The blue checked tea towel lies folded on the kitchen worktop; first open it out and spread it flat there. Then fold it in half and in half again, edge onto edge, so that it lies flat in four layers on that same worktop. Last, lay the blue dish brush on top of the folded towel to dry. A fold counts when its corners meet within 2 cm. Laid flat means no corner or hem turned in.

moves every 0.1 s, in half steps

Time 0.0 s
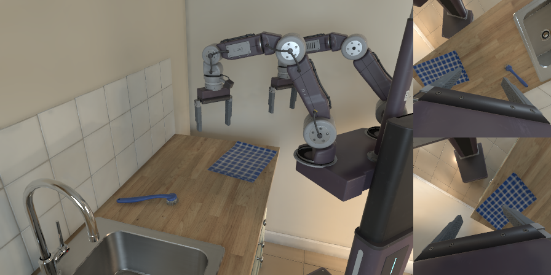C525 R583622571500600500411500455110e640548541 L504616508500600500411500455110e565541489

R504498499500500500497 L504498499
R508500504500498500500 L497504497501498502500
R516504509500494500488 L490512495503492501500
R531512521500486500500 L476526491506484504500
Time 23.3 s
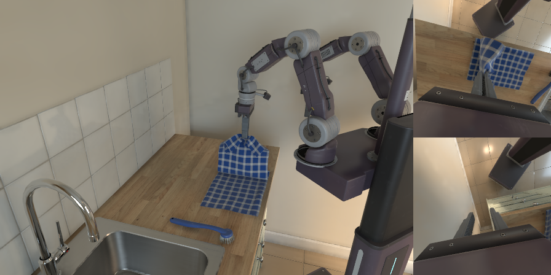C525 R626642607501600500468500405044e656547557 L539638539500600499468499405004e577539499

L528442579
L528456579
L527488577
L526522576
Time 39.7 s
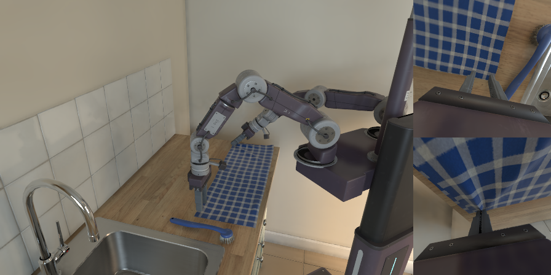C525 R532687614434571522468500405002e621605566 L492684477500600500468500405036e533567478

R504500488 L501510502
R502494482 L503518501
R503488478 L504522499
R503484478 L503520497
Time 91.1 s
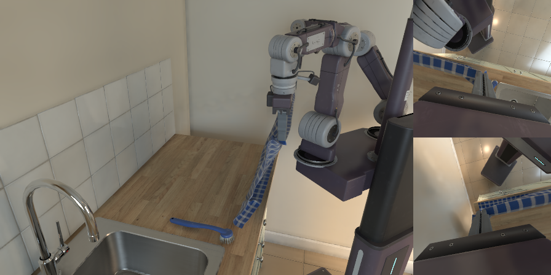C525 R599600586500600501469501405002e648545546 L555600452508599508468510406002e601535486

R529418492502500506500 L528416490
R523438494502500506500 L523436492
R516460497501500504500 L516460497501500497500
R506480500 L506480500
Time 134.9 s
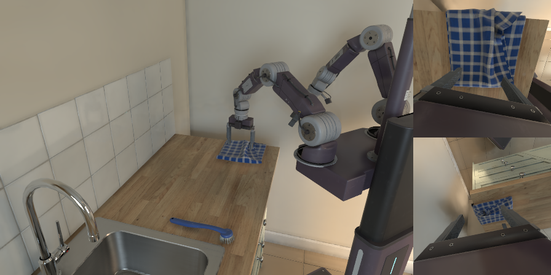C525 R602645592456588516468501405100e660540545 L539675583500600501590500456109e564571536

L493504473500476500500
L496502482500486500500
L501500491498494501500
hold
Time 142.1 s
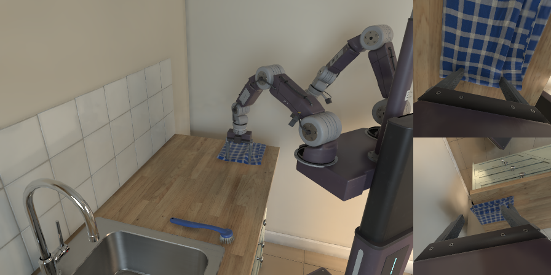C525 R602645592456588516468501405100e660540545 L536688574500600501595501467098e560574535

hold
hold
hold
L500502494
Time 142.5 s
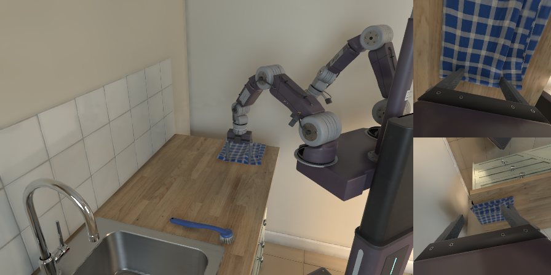C525 R602645592456588516468501405100e660540545 L536688574500600501595501467098e560575535

L501492496500500500494
L499476503
L496460514500500500490
L490454537502500499490
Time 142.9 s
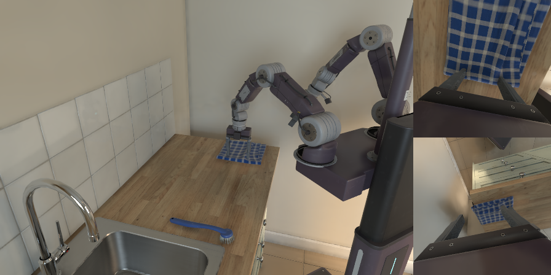C525 R602645592456588516468501405100e660540545 L535683576500600501595501467083e561572534

L485456560504500499477
L481462572506500498500
L481468574506500498495
L486476556
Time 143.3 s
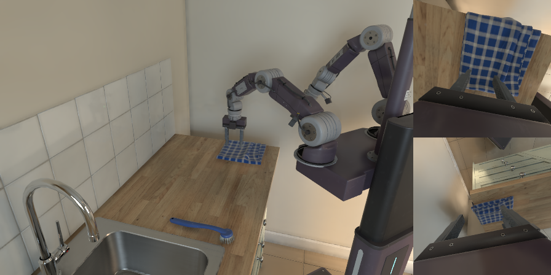C525 R602645592456588516468501405100e660540545 L531675590501600504595500467060e560579537

L491484535504500499500
L497490516
hold
L502498499
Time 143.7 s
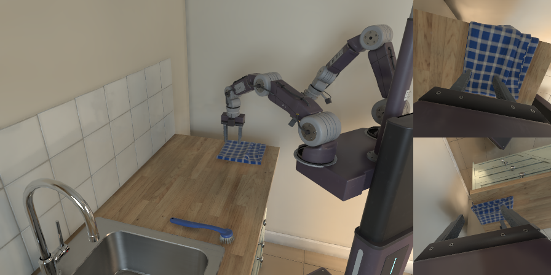C525 R602645592456588516468501405100e660540544 L531674594502600505595500467060e559583539

hold
hold
L503502508506500498497
L504506518511500496494
L505514534519500493500
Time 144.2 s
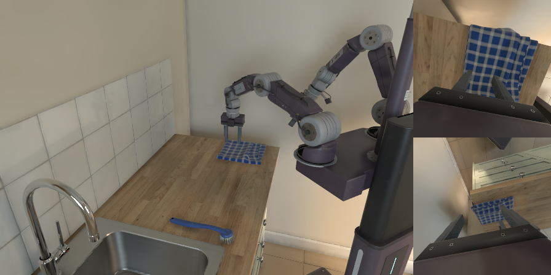C525 R602645592456588516468501405100e660540545 L531675596503600509595500467054e559583539

L509522550527500493495
L510524560533500491500
L511524562534500488496
L508524561534500488500
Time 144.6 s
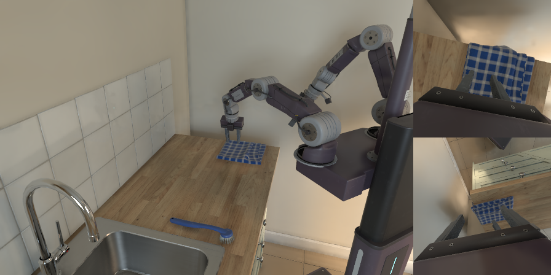C525 R602645592456588516468501405100e660540545 L533680608510595529595500467045e557588539

L508526554531498491500
L506526542523498494500
L504526530514500497500
L501522516
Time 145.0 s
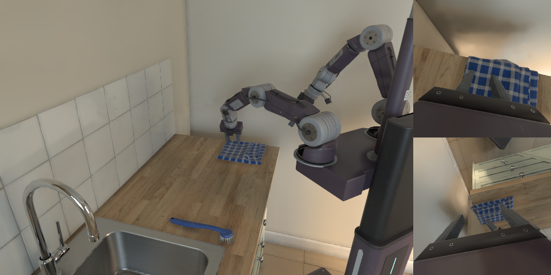C525 R602645592456588516468501405100e660540545 L534686617514589543595500468045e555596540

L502516506
L503510501502500499497
L502512499502500499508
hold
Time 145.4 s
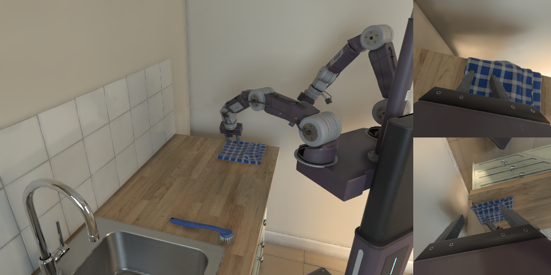C525 R602645591456588516468501405100e660540545 L534687618515588545595500468043e555598540

hold
L502512499498500501500
hold
hold
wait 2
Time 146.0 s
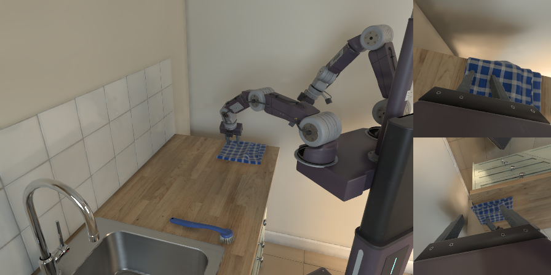C525 R602645592456588516468501405100e660540545 L534687618515588545595500468043e555598540

R489508500499500496496 L499512490494500502500
R478520497497500492484 L495514480489500504500
R459538493495500485500 L489514463481500507500
R443552488492500477489 L485514444474500509500
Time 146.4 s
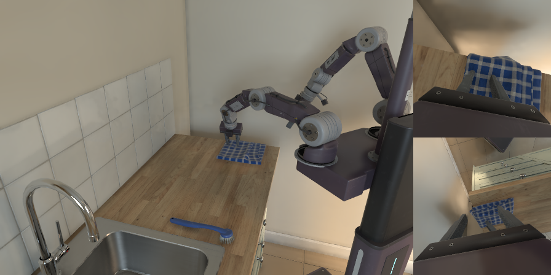C525 R599648591459590515468501405084e655543547 L533687616513590541595501468043e555597540

R430560486491500475500 L480514435467500509500
R425560486491500475494 L478514431467500509500
R422558483495500479500 L479514429468500511500
R421556481496500482497 L481514428470500511500
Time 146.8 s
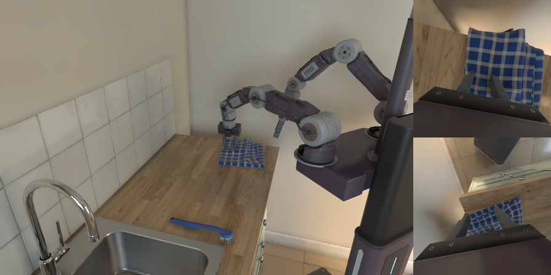C525 R583662588478597508469501405067e637555553 L528688603506598520595500468043e555595540

R419552480495500487500 L482514430472500510500
R417550480496500489497 L482512436474502509500
R419546480497500491500 L487512450479502507500
R426542481495500493500 L493510467485500505500
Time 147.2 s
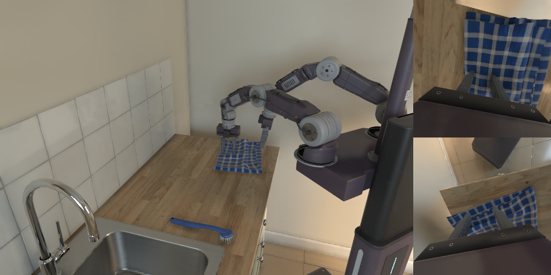C525 R565673584488599506469502405061e621574553 L525688592501600504595500468043e555594540

R444532486497500497500 L497510480
R465520491499500498500
R483508495
R495502498
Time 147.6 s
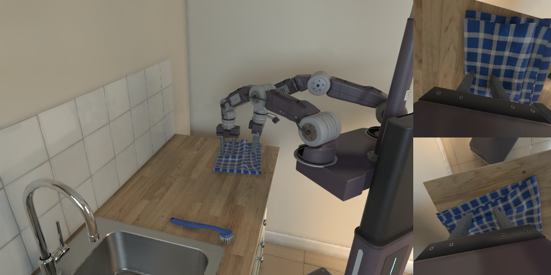C525 R557678583492600505469502405061e616586553 L524688590500600501595500468043e556594540

hold
hold
L502510493
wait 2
R500498500
hold
R500500500
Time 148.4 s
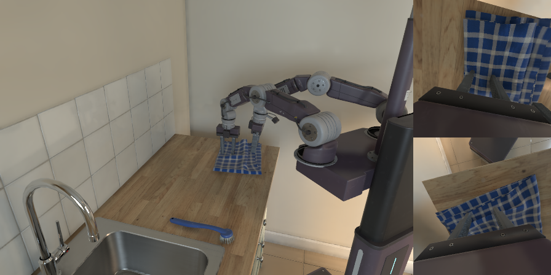C525 R557678583491599504469501405061e616586553 L524688590500600501595500468043e555594540

hold
hold
R501502502499498504496
R499504504501494508489
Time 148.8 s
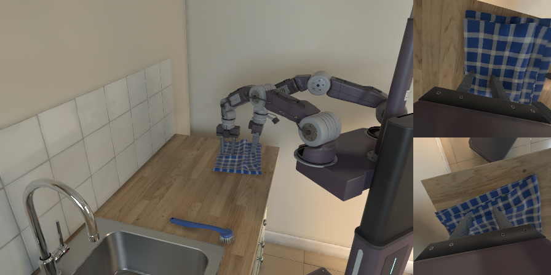C525 R557679583489599504470501405050e616586553 L524688590500600501595500468043e556594540

R500510511503488514500
R499514515505484520493
R500516517506482523500
R498516518506482523497
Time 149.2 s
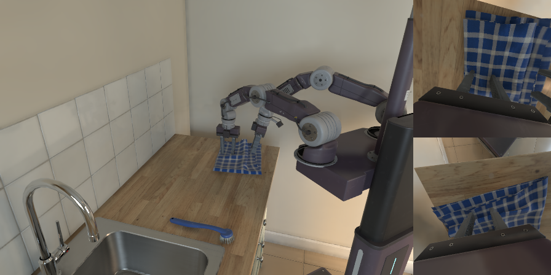C525 R556682586474597505481500402040e619581555 L524688590500600501595500468043e555594540

R496516514504486518500
R498516511502492512500
R496514506502496506500
R494514502
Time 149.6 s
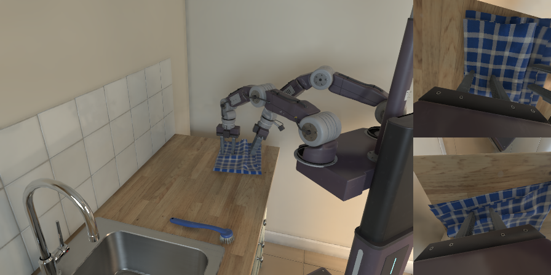C525 R555685589467594505487501401040e620582558 L524688590500600501595500468043e555594540

R494514500501500502500
R496512499
R497508499
R499506498
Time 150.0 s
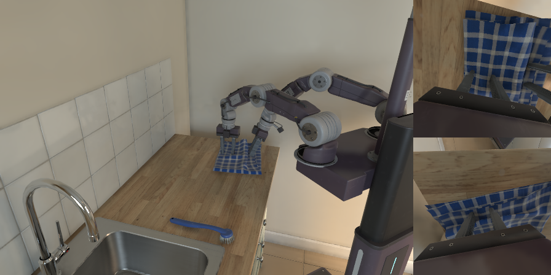C525 R554687589466594506487501401040e620584558 L524688590500600501595501468043e555594540

R499506498
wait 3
R499504498
hold
hold
R504504499
R506504498
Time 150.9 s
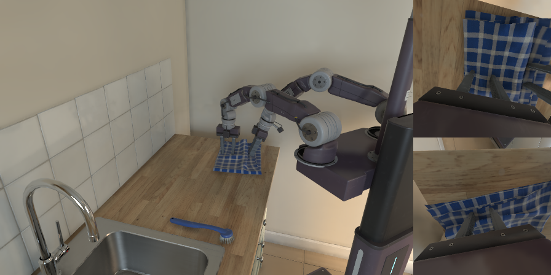C525 R554687589466594505487501401040e619584558 L524688590500600501595501468043e555594540

R510504499
R516504499
R520504497
R522504497
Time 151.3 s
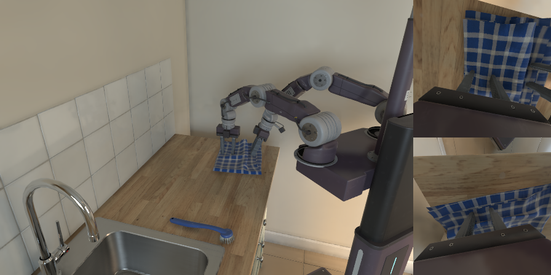C525 R556687589466594506487501401040e620582558 L524688590500600501595500468043e555594540

R522504497
R522504497
R522504497
R520504497
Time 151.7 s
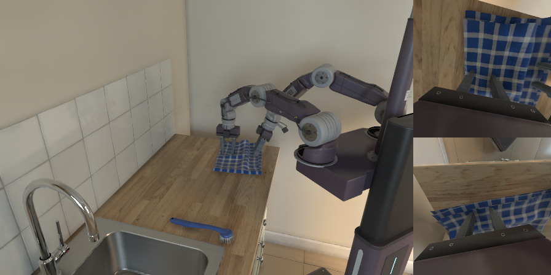C525 R560687588466594506487501401040e622579559 L524688590500600501595500468043e555594540

R516504497
R512504498
hold
hold
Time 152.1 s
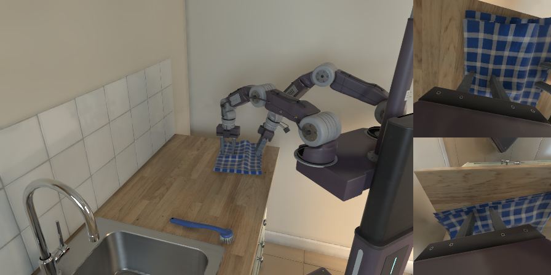C525 R561687588466594506487501401040e622578559 L524688590500600501595500468043e555594540

hold
R508504497
R511504496
R514504497
R516506497
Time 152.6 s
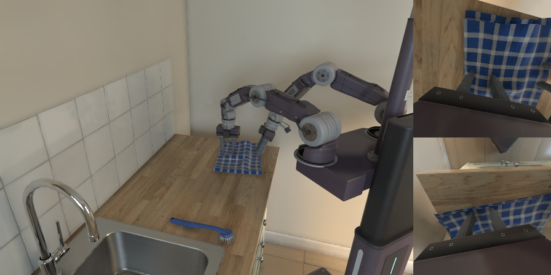C525 R563687588466594506487501401040e623578559 L524688590500600501595500468043e555594540

R518506496
R518504496
R513498495
R509490497499500498510
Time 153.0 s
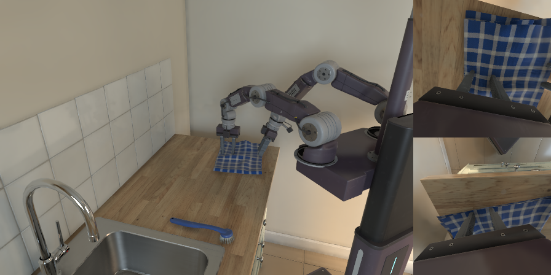C525 R565687588466594506487501401040e624576559 L524688590500600501595500468043e555594540

R510472499499500496500
R513454502500502494540
R519440506499508490534
R525436510497512486521
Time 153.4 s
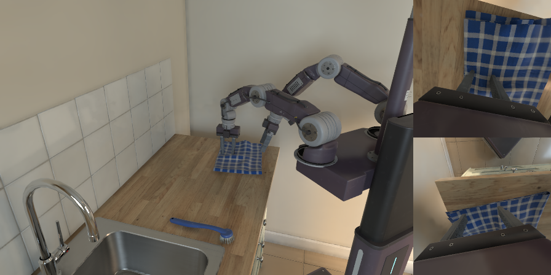C525 R568678588470595506484501401084e626570558 L524688590500600501595500468043e555594540

R524448513498510488500
R516466509499508490500
R508482506
hold
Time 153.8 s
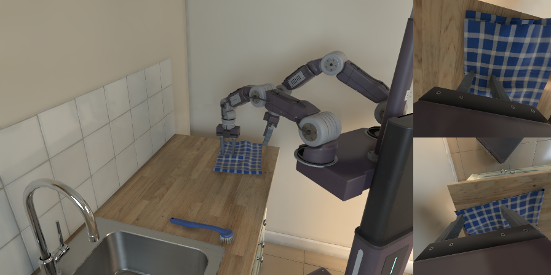C525 R571670590477597506479501402100e629566557 L524688590500600501595500468043e555594540

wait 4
R499500498
hold
hold
hold
R510494499500502500500 L500510489
R523486498501504502500 L500510483
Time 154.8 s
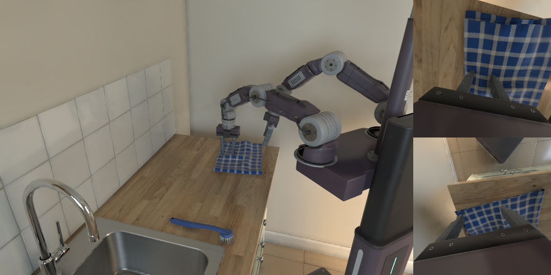C525 R572670590477597506478501402100e629566556 L524688590500600501595500468043e555594540

R541474503501506504500 L498510475
R558464503502508506500 L497510467
R567460504502510506500 L495510461
R565462503502510506500 L495510461
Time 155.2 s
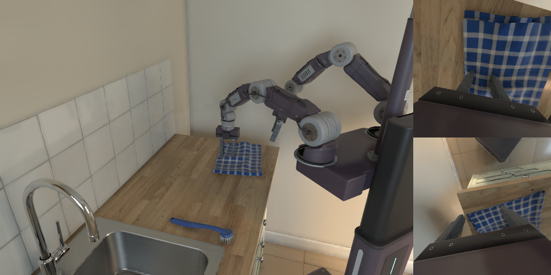C525 R583663591473596509473501404100e638556555 L523688585500600501595500468043e554589538

R549470502501508504500 L496510470
R530482502501506502500 L497510480
R513492502
L499510492
